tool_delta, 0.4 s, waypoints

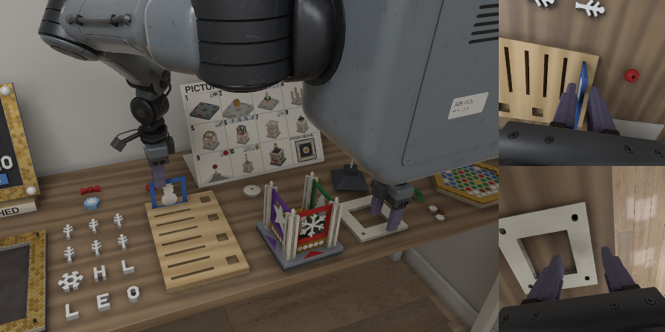R 354 703 828, 0 100 0, 38 0 -92, 56. L -222 643 897, 0 100 0, -34 0 94, 20. Base. Camera 749, 1 55 83, 100 -2 0

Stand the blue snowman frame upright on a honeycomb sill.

R500500500500500500501 L500500503500500500480 B500500500
